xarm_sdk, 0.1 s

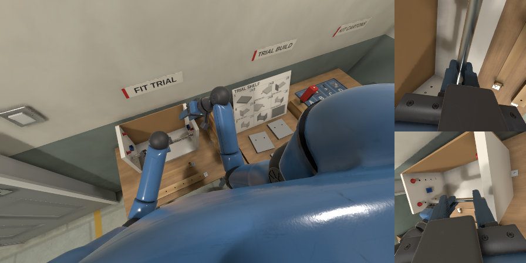R 503 -147 296, 38 51 -78, -2 -83 -55, 45. L 470 0 164, 37 -1 -93, -93 0 -37, 15. Base. Camera 92 -27 891, 46 -20 -87, -40 -92 0
right.set_servo_cartesian([502.8, -146.6, 296.5, -144.5, -17.8, -13.7])
right.set_gripper_position(403)
left.set_servo_cartesian([470.4, 0.0, 163.8, -158.5, -0.4, -89.9])
left.set_gripper_position(134)
base.move(0.0, 0.0, 0.0)

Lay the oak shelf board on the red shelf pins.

right.set_servo_cartesian([488.8, -199.5, 280.0, -154.5, -19.3, -9.5])
left.set_servo_cartesian([491.7, 0.0, 174.7, -156.7, 0.0, -89.9])
left.set_gripper_position(3)
